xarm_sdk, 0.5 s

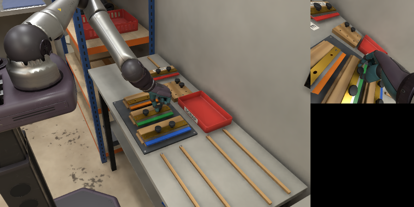R 467 -7 904, 0 0 -100, 100 0 0, 6, tips 4 32 124, 25 59 125, 6 45 69, -10 42 62, -22 41 55. Base. Camera 76 -731 1552, 36 71 -61, 89 -46 0
arm.set_servo_cartesian([466.6, -6.8, 904.2, -179.9, 0.1, 90.0])
arm.set_gripper_position(50)
arm.move_thumb(3.9, 31.7, 124.4)
arm.move_index(25.1, 59.5, 125.0)
arm.move_middle(6.1, 45.1, 69.2)
arm.move_ring(-9.8, 42.1, 61.5)
arm.move_little(-21.9, 40.6, 55.3)
base.move(0.0, 0.0, 0.0)

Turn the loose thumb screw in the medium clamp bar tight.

arm.set_servo_cartesian([466.3, -6.8, 903.9, -179.9, 0.1, 90.0])
arm.set_gripper_position(0)
arm.move_thumb(17.6, 35.0, 122.2)
arm.move_index(16.3, 57.2, 123.0)
arm.move_middle(6.1, 45.1, 68.3)
arm.move_ring(-9.8, 42.1, 61.6)
arm.move_little(-21.7, 40.6, 55.4)
